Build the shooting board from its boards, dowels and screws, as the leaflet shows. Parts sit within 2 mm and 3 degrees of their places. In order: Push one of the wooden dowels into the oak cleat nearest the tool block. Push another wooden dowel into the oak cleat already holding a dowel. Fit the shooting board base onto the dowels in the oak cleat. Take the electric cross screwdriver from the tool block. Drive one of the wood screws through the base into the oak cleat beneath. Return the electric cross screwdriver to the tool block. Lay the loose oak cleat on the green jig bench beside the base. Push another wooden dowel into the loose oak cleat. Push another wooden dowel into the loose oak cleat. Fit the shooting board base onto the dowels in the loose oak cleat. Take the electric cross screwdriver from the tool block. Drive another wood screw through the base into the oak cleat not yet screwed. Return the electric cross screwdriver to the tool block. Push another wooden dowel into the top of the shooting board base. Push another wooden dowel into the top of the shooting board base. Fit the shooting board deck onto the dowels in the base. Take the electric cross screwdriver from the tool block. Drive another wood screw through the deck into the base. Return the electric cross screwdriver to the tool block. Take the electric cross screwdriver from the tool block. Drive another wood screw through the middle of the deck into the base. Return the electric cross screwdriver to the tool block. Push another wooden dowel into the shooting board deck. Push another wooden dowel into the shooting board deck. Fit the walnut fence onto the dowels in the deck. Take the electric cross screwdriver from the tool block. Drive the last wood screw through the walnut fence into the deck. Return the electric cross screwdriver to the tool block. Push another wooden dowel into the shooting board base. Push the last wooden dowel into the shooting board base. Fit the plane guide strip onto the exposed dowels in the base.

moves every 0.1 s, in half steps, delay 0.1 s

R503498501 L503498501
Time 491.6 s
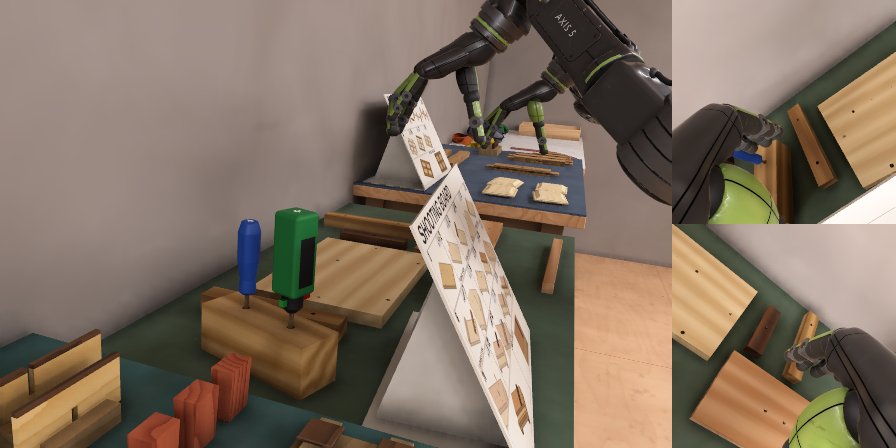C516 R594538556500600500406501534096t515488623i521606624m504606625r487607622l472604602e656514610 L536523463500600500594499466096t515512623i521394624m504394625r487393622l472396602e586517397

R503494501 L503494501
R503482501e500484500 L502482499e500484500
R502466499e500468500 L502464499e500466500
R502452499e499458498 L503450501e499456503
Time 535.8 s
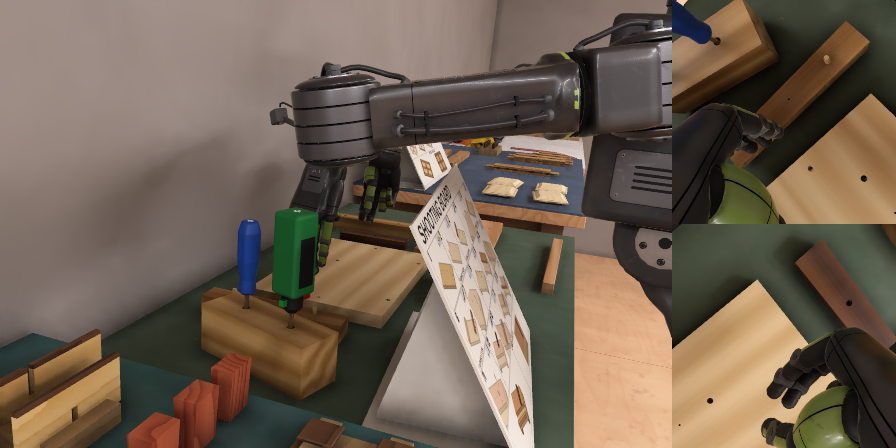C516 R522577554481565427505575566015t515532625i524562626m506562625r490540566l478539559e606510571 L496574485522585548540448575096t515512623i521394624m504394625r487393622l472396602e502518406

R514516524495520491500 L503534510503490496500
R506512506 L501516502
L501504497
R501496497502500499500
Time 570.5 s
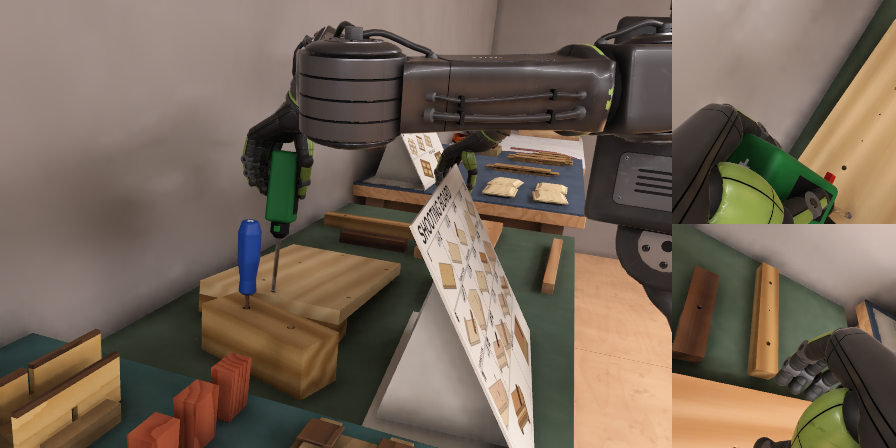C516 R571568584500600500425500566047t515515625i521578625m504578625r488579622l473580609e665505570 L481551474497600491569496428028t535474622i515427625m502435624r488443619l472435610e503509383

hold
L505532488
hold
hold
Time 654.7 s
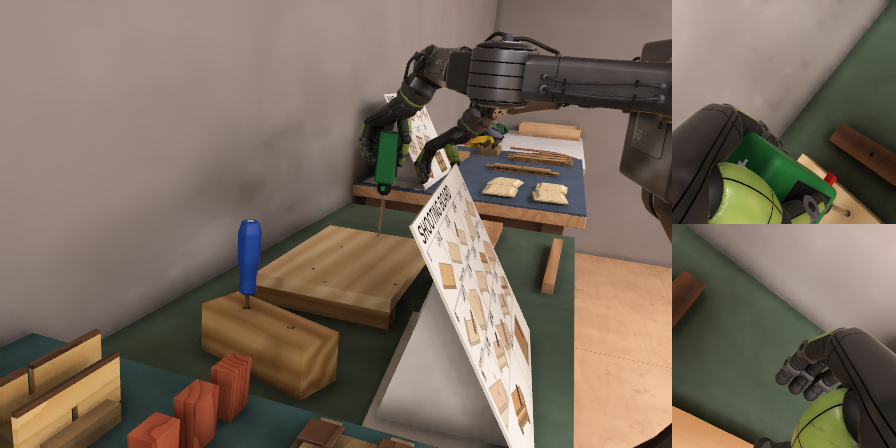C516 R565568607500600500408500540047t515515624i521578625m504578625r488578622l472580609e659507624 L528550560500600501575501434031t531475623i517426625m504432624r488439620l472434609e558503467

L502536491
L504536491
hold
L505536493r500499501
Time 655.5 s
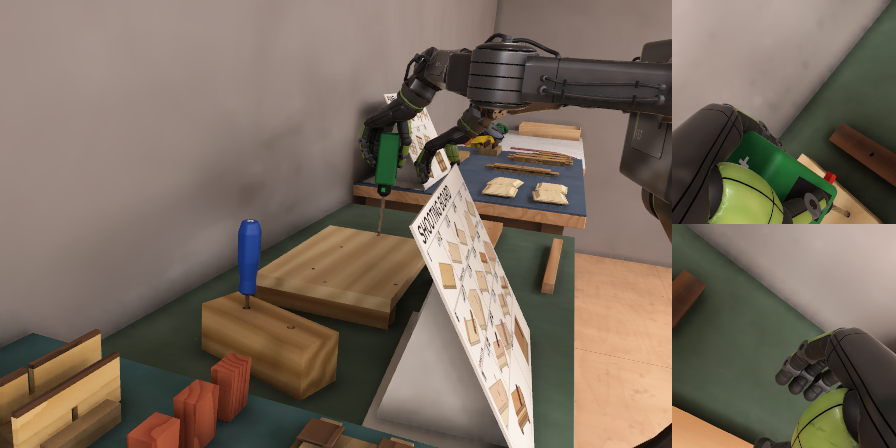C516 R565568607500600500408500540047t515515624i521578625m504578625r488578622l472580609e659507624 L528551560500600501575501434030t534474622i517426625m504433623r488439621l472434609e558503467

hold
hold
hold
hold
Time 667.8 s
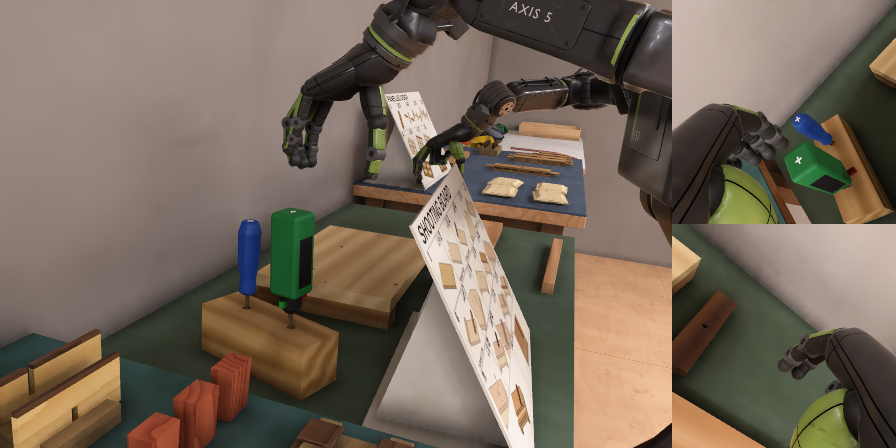C516 R565565590498600500405498531068t515506625i523589626m506590625r490540566l479539559e655510624 L508529419498600496591500458073t515497624i521409625m504409625r488409622l473411609e590501369

R500516404501484504500t500513500i500489500m500488500 L590472458506432499500
R500518404501482504500t500511500i500489500m500488500 L573476467506444497500
R499516404498482502500t500509500i500488500m500488500e441528489 L552482475504462497500
R499514404498484502500t500509500i500488500m500488500e436534484 L532490486502478498500
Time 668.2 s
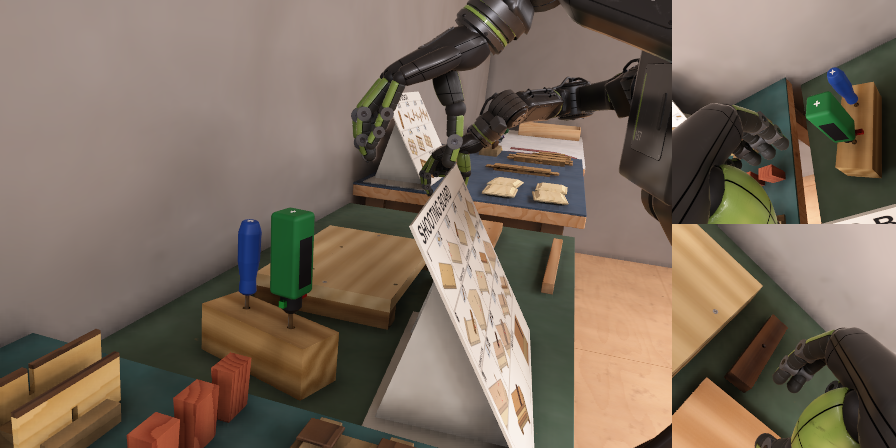C516 R565569570496600500402496519037t515522625i523573626m506574625r490540566l479539559e643517622 L523524412498600500600502497073t515497624i521409625m504409625r488409622l473411609e603501363

R499512404501484504500t500509500i500488500m500488500e433540479 L515496493500490498500
R502516406500484502500t500503500i500494500m500495500 L504498499
R502514406500484502500t500504500i500496500m500495500 L502498500500500498500
R502516406501484504500t500502499i500498499m500499499
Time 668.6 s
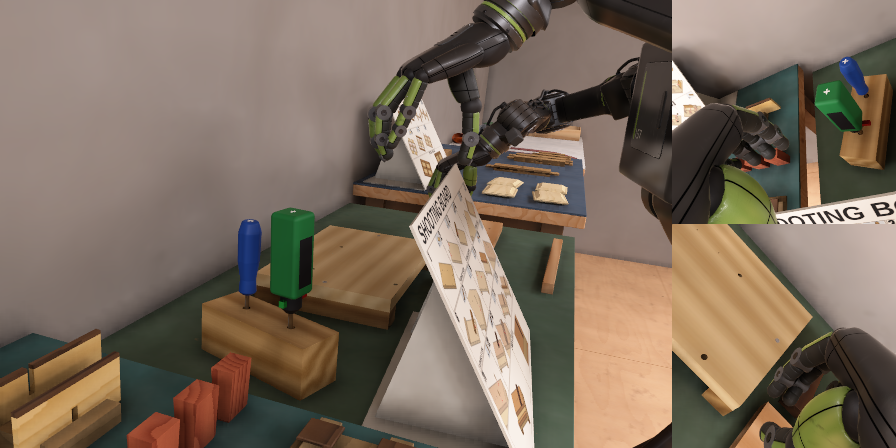C516 R564572552494600500401494508020t515528625i523563626m506565625r490540566l479539559e632523619 L525524411499600500600501502073t515497624i521409625m504409625r488409622l473411609e604500363

R503516404501482504500t500503499i500498499m500498499r500501498l500500499
R504514405501484504500m500499500r500501500l500499500e429542449 L502496502
R502514406500484502500t500502500i500499500r500500499l500500499e430536443
R500514406500484502500t500501500r500500499l500500499e435536437
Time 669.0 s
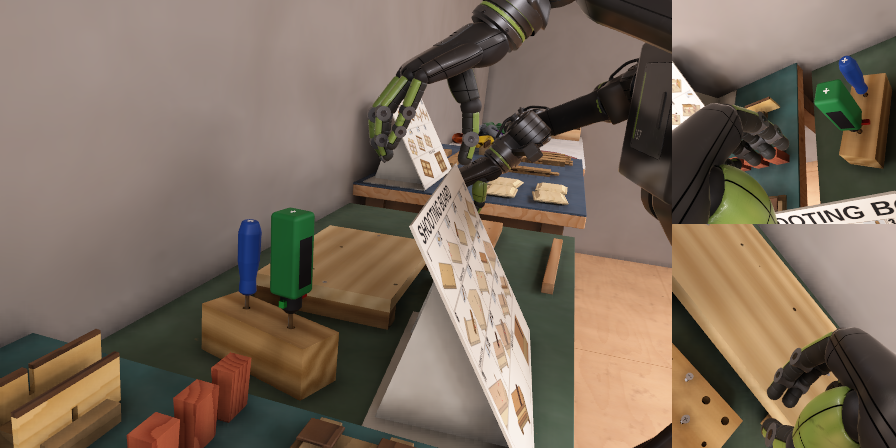C516 R565575531492600500400492496015t515531624i523561625m506562625r490540565l479539559e617534608 L525524411500600500600500502073t515497624i521409625m504409625r488409622l473411609e603500363

R500514408501484504500r500500498l500501498
R503514412499484504500t500499500i500501500r500500501l500500501
R505514420498486502500t500501500m500499500r500500501l501500501
R503518444500490502500r500501500l501500500
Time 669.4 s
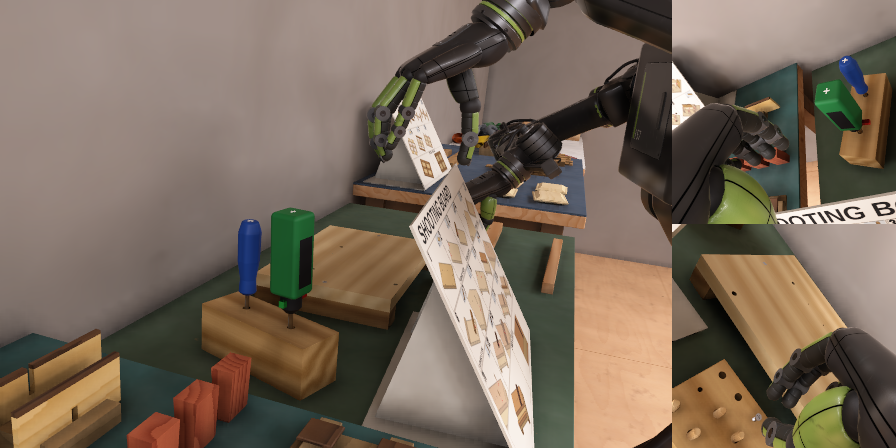C516 R564579509490599498402490484014t515532624i523561625m506562625r490540565l479539559e602543591 L525524411500600500600500502073t515497624i521409625m504409625r488409622l473411609e603500363

R502524471500494502500r500500498
R503520493i500499500r500500498l500500498
R502510502t500499500i500500501r500500502l500500501
Rr500500502
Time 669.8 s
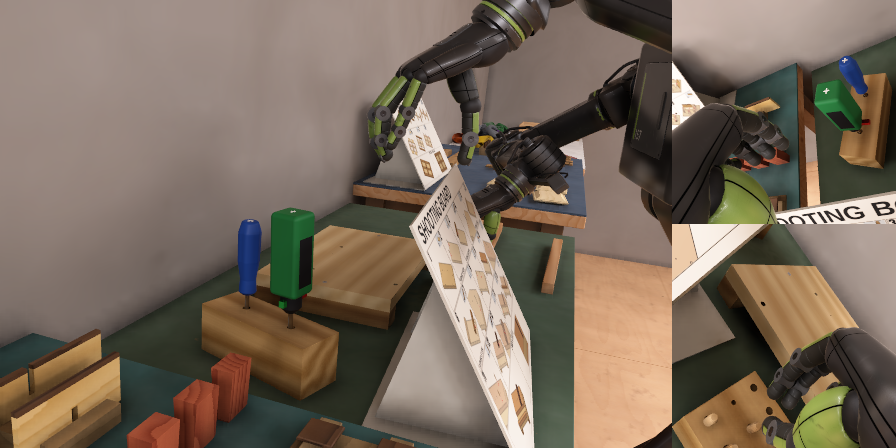C516 R565583505489599498402489481013t515533624i523561625m506561625r490540563l479539557e602546588 L525524411500600500600500502073t515497624i521409625m504409625r488409622l473411609e603500363

Rr500500502
Rl500500501
hold
Re494492503
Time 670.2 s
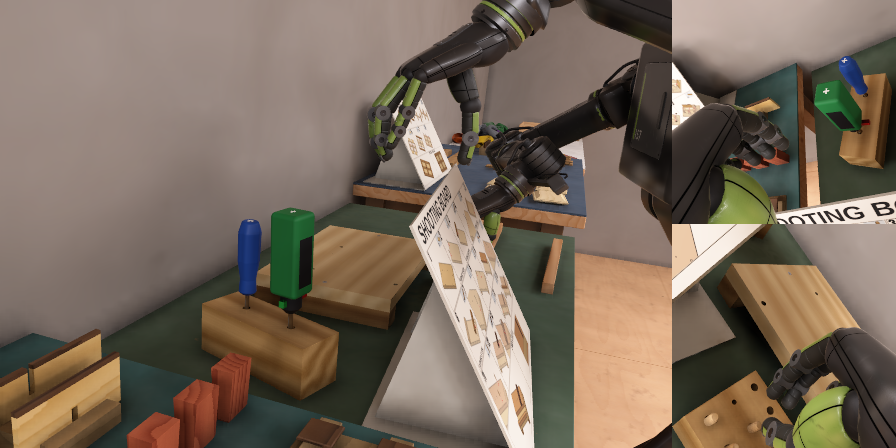C516 R564583505489599498402489481014t515532624i523561626m506561625r490540566l479539559e602546588 L525524411500600500600500502073t515497624i521409625m504409625r488409622l473411609e603500363

R503498506
hold
hold
hold
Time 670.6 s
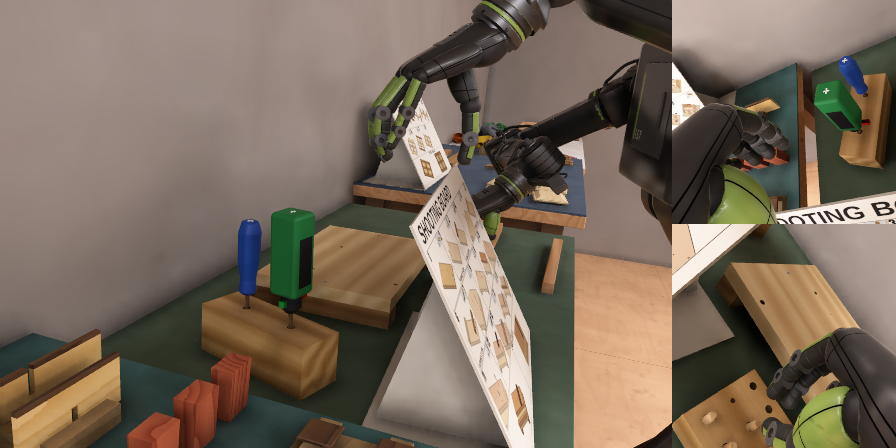C516 R565583506489599498402489481014t515532624i523561626m506561625r490540566l479539560e602545589 L525524411500600500600500502073t515497624i521409625m504409625r488409622l473411609e603500363

R506514501
R513530502500502500500t500503500i500493499m500495500
R511536502
R504532501t500503501i500494500m500495500
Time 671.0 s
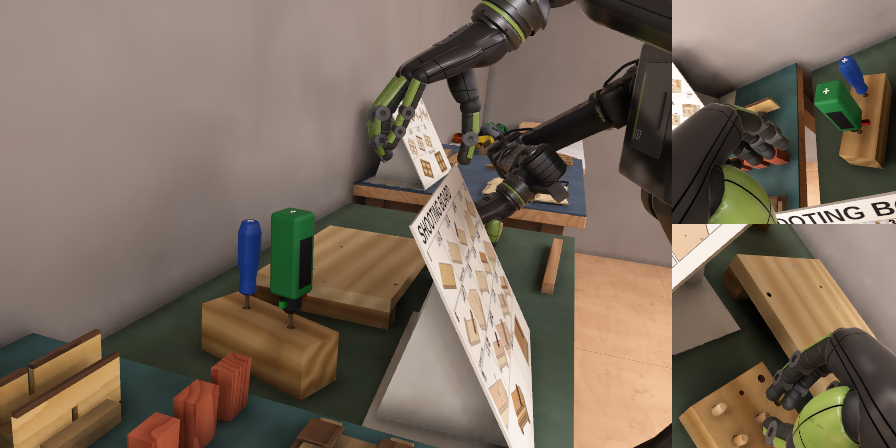C516 R566587506489599498402489482010t515533624i524558625m506559625r490540566l479539560e603547588 L525524411500600500600500502073t515497624i521409625m504409625r488409622l473411609e603500363

R502518502t500503500i500495500m500495500
Rt500504500i500495500m500495500
Rt500505500m500495500
Rt500501500i500499500m500499500
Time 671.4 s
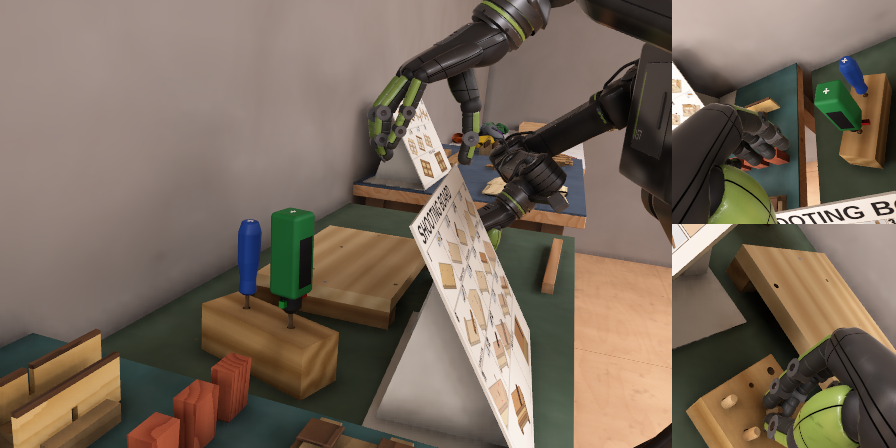C516 R566591506489599498402489482001t515537624i524552626m506553626r490540566l479539560e605549588 L525524411500600500600500502073t515497624i521409625m504409625r488409622l473411609e603500363

Rt500502499i500499499m500499499r500500499l500500499
Rr500500498l500500498
Rt500504499i499497499m500497499
R502500502r500500498
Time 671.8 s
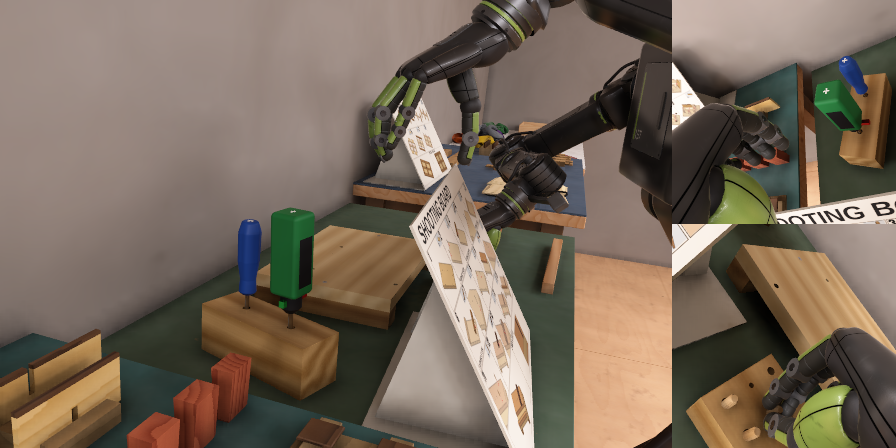C516 R566591506489599498402489482000t515537624i524551625m506552625r490540564l478539558e605549588 L525524411500600500600500502073t515497624i521409625m504409625r488409622l473411609e603500363

hold
hold
hold
hold
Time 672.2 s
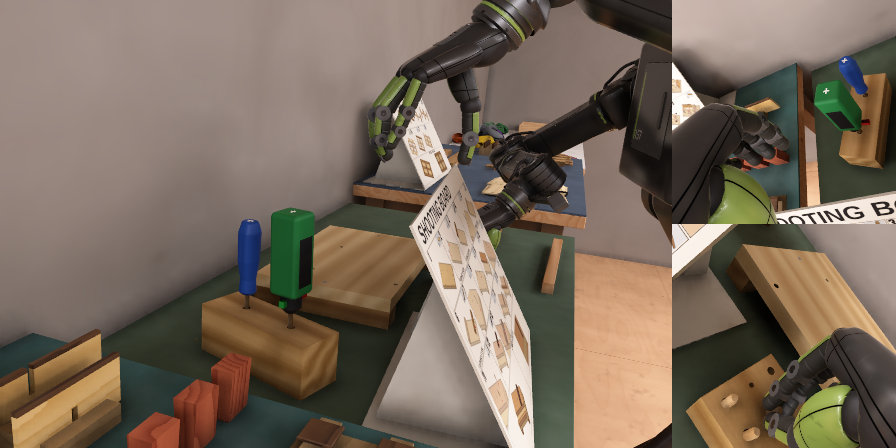C516 R566591506489599498402489482000t515537624i524550625m506552626r490540563l478539558e605549588 L525524411500600500600500502073t515497624i521409625m504409625r488409622l473411609e603500363

hold
hold
hold
hold
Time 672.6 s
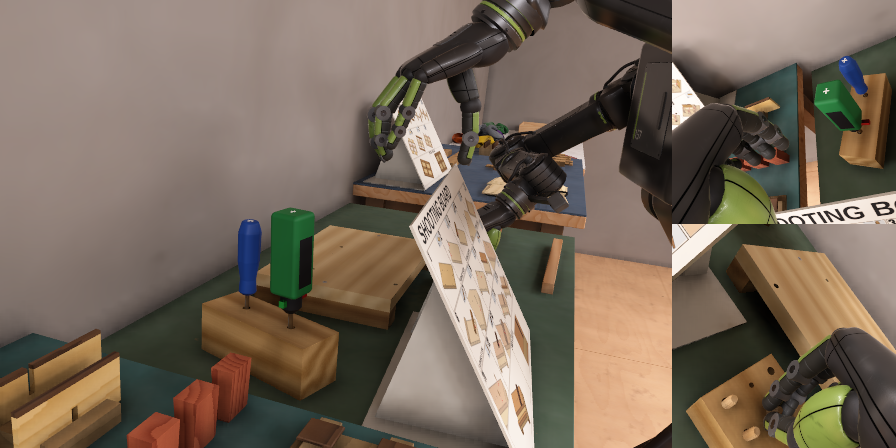C516 R566591506489599498402489482000t515537624i524550625m506552626r490540563l478539558e605549588 L525524411500600500600500502073t515497624i521409625m504409625r488409622l473411609e603500363

hold
R502490502
R502478502
R502468502
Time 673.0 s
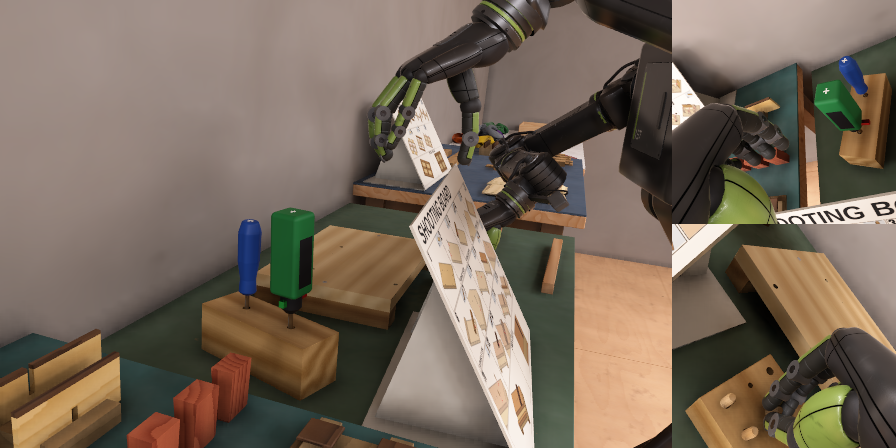C516 R566589506489599498402489482000t515537624i524550625m506552626r490540563l478539558e604548588 L525524411500600500600500502073t515497624i521409625m504409625r488409622l473411609e603500363

R496460503
R473444505e474466503
R451434510e468454504
R461452508498500500500
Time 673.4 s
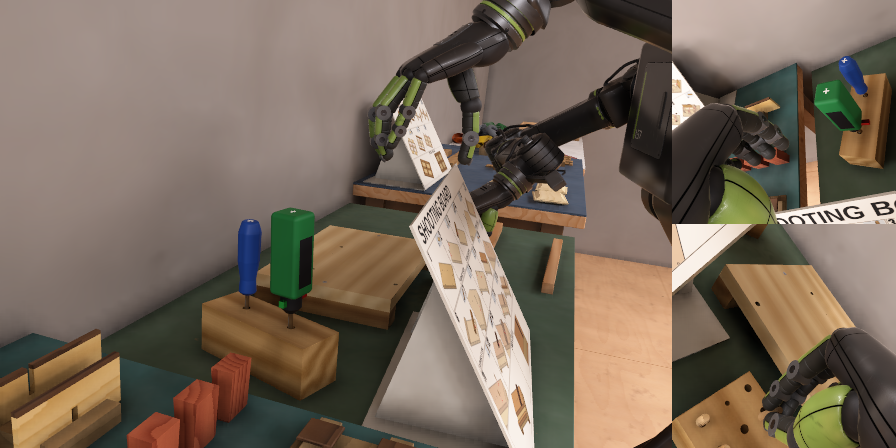C516 R562580507489599498402489482000t515537624i524550625m506552626r490540563l478539558e601545589 L525523411500600500600500502073t515497624i521409625m504409625r488409622l473411609e603500363

R487482505
hold
hold
hold
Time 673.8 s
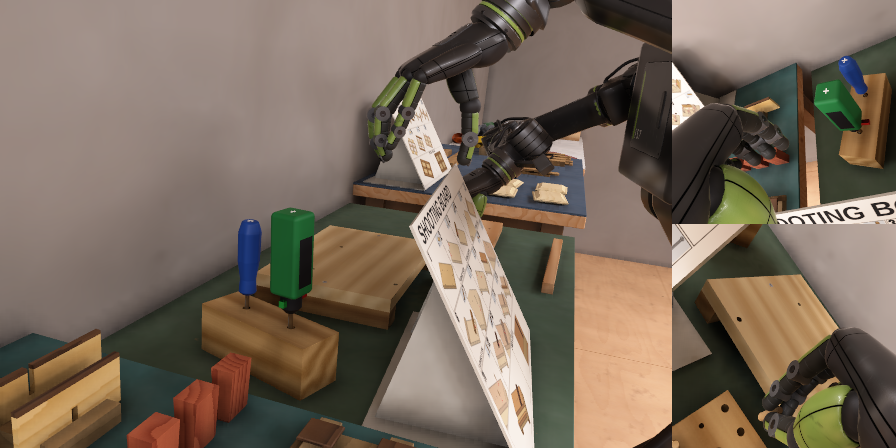C516 R558576507489599498402489482000t515537624i524550625m506552626r490540563l478539558e599541589 L525524411500600500600500502073t515497624i521409625m504409625r488409622l473411609e603500363

hold
hold
hold
hold
R484488499
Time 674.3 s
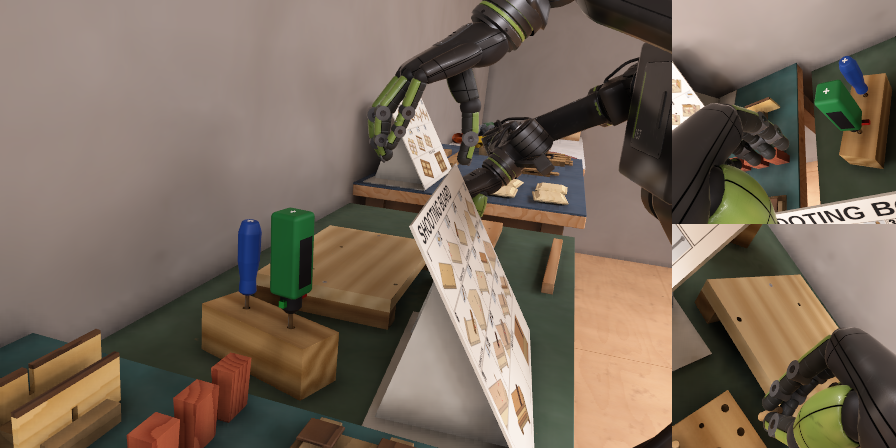C516 R558576507489599498402489482000t515537624i524550625m506552626r490540563l478539558e599541589 L525524411500600500600500502073t515497624i521409625m504409625r488409622l473411609e603500363

R460478496
R429464494502500502500
R405452494
R393444493e456454472
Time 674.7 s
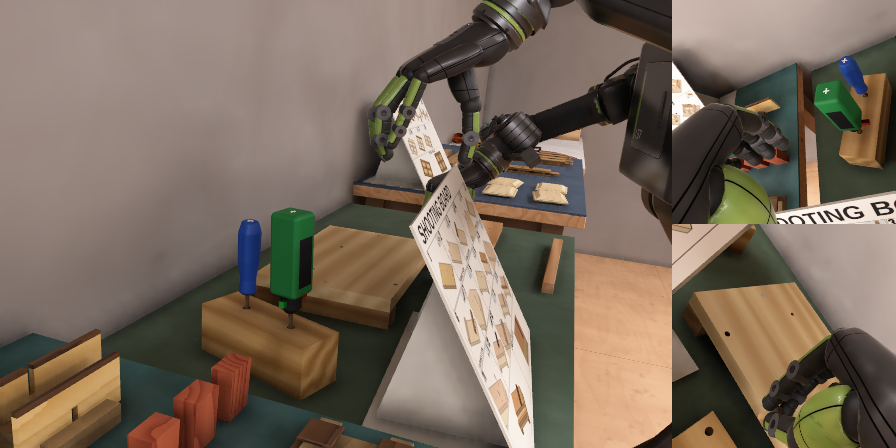C516 R550572506489599498402489482000t515537624i524550625m506552626r490540563l478539558e595538587 L525524411500600500600500502073t515497624i521409625m504409625r488409622l473411609e603500363

R393448493498500502500e459456467
R390462491e464468460
R389482487e466478450
R394514480498502502500e470494441
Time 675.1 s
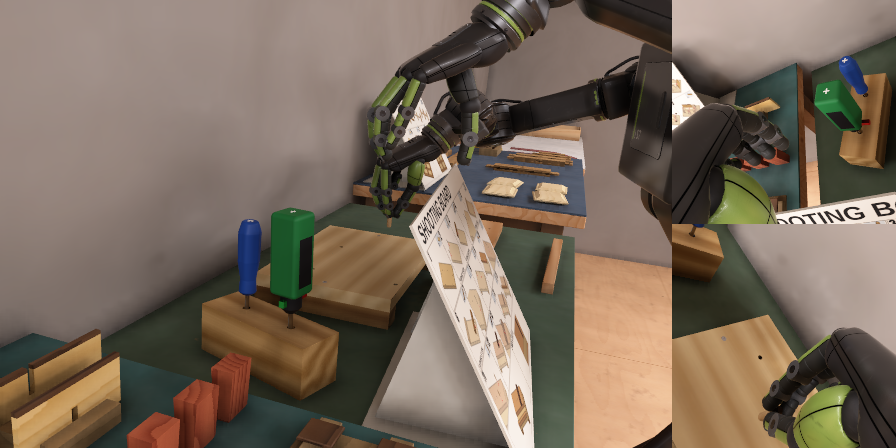C516 R526562504488599499402488482000t515537624i524550625m506552626r490540563l478539558e587529580 L525524411500600500600500502073t515497624i521409625m504409625r488409622l473411609e603500363

R397540475499500504500e474506432
R412556479e481510432
R427556482499500504500
R455548488
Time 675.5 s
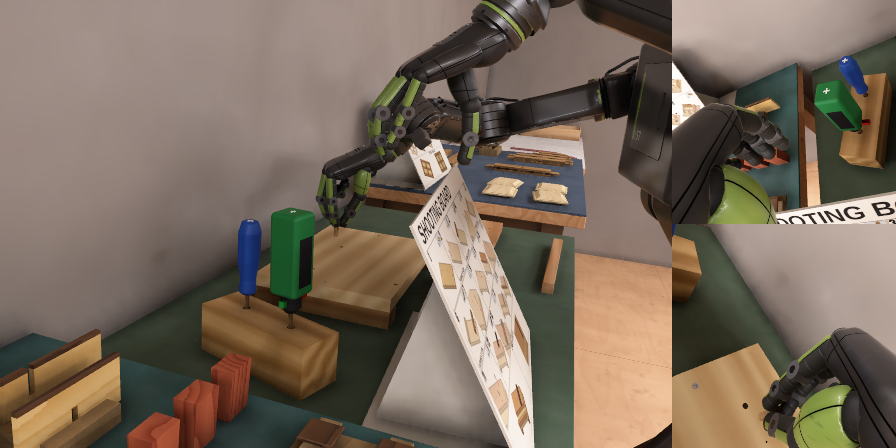C516 R501571498488599498402488482000t515537624i524550625m506552626r490540563l478539558e580529562 L525524411500600500600500502073t515497624i521409625m504409625r488409622l473411609e603500363

R478540494
R492522500
hold
R504500501500500502500
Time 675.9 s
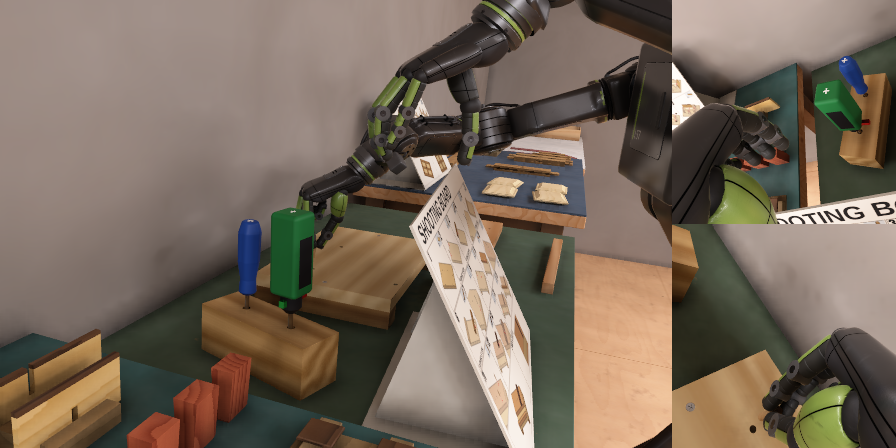C516 R496577497487599497403487482000t515537624i524550625m506552626r490540563l478539558e580531559 L525524411500600500600500502073t515497624i521409625m504409625r488409622l473411609e603500363

hold
R502498502
R502498502
R505504503502500500500
R507510505506500497500
